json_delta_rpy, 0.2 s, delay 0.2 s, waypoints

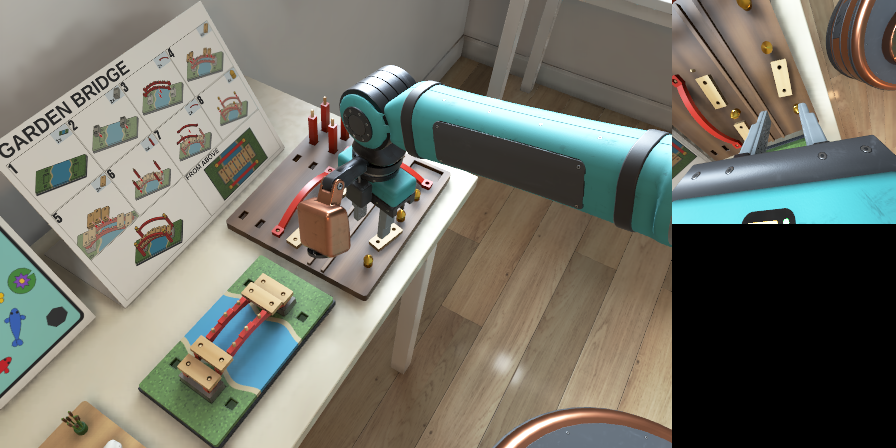R 576 -226 88, 1 1 -100, -91 42 0, 40. Camera 427 311 786, 22 -58 -79, -94 -35 -1

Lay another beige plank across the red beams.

{"arm": {"position": {"x": -16.2, "y": -26.0, "z": -34.1}, "rotation": {"roll": -0.2, "pitch": 0.3, "yaw": -0.8}, "grip": 0.34}}
